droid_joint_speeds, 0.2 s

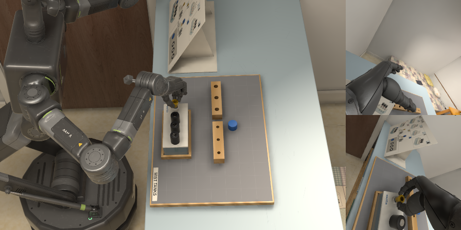R joints 96 52 -78 115 83 -62 -1, 491 -126 122, 17 -7 -98, 47 88 2, 16, tips 16 29 124, 24 60 126, 6 60 125, -10 43 56, -22 42 51. L joints 75 35 -5 97 73 -82 77, 573 214 415, 20 -95 -24, -97 -22 5, 96, tips 15 12 123, 21 -106 124, 4 -106 125, -13 -107 122, -28 -104 102. Torso joints 194. Base. Camera 559 -1422 1637, -4 63 -77, 100 -2 -7

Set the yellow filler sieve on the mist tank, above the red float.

[0.04, 0.01, -0.10, 0.01, -0.01, 0.09, 0.01, 0.99, 0.000, 0.000, 0.000, 0.000, 0.000, 0.000, 0.000, 0.000, 0.000, 0.000, 0.000, 0.000, 0.000, 0.000, 0.000, 0.01, 0.00, 0.00, 0.00, 0.00, 0.00, 0.00, 0.00, 0.000, 0.000, 0.000, 0.000, 0.000, 0.000, 0.000, 0.000, 0.000, 0.000, 0.000, 0.000, 0.000, 0.000, 0.000, -0.001, 0.000, 0.000, 0.00]
